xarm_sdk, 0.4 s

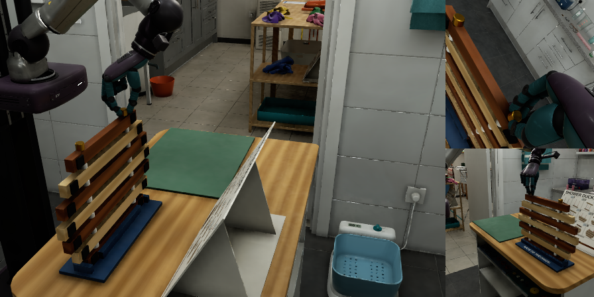R 499 -251 298, 0 0 -100, -86 -52 0, 9, tips 15 34 124, 24 58 126, 6 58 125, -11 43 56, -22 41 51. Base. Camera 1011 -1160 689, -26 86 -44, 96 28 0
arm.set_servo_cartesian([499.0, -251.1, 297.9, 179.9, 0.1, -59.0])
arm.set_gripper_position(77)
arm.move_thumb(15.0, 34.4, 124.0)
arm.move_index(24.0, 58.4, 126.2)
arm.move_middle(6.2, 57.7, 124.9)
arm.move_ring(-10.6, 42.6, 55.6)
arm.move_little(-22.0, 41.5, 51.0)
base.move(0.0, 0.0, 0.0)

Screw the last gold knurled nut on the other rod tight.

arm.set_servo_cartesian([499.2, -249.9, 298.4, 179.8, 0.1, -59.0])
arm.set_gripper_position(134)
arm.move_thumb(14.9, 30.0, 124.0)
arm.move_index(24.4, 62.5, 126.2)
arm.move_middle(6.3, 62.1, 125.2)
arm.move_ring(-10.8, 42.9, 55.2)
arm.move_little(-21.6, 41.4, 51.1)
base.move(0.0, 0.1, 0.0)
